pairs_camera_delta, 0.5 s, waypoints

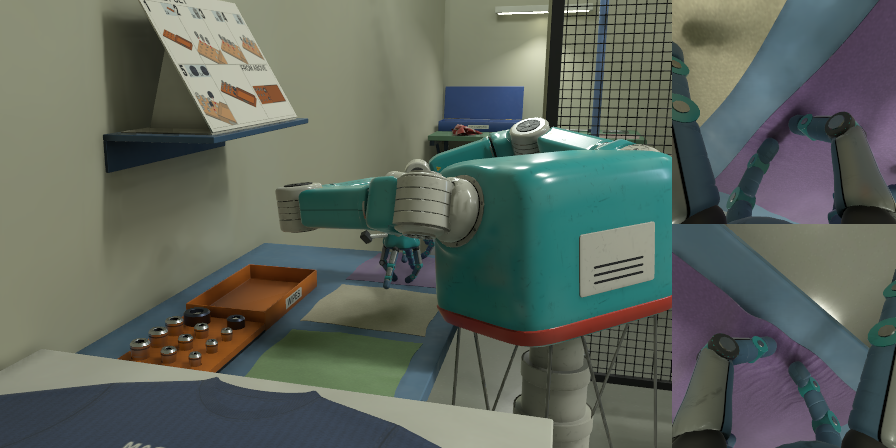R 210 80 1821, 1 98 22, 91 8 -41, 20, tips 0 -18 121, 96 0 109, 0 15 121, -95 0 110. L 151 125 1619, 2 98 22, -90 -8 42, 17, tips 0 15 121, 93 0 112, 0 -16 121, -88 0 116. Base. Camera 488, -1 -98 -22

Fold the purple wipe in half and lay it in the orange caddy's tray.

R: position x=+0 y=+4 z=+1 rotation rx=-0.1 ry=+0.0 rz=-0.2 grip=-20 thumb thumb_x=+0 thumb_y=+10 thumb_z=-3 index index_x=-4 index_y=+0 index_z=+3 middle middle_x=+0 middle_y=-12 middle_z=-6 ring ring_x=+1 ring_y=+0 ring_z=+1 | L: position x=-1 y=+1 z=+1 rotation rx=-0.1 ry=+0.0 rz=+0.0 grip=+16 thumb thumb_x=+0 thumb_y=+9 thumb_z=+3 index index_x=+4 index_y=+0 index_z=-3 middle middle_x=+0 middle_y=-7 middle_z=+3 ring ring_x=-6 ring_y=+0 ring_z=-5 | base forward=+0 left=+0 turn_left=+0.0
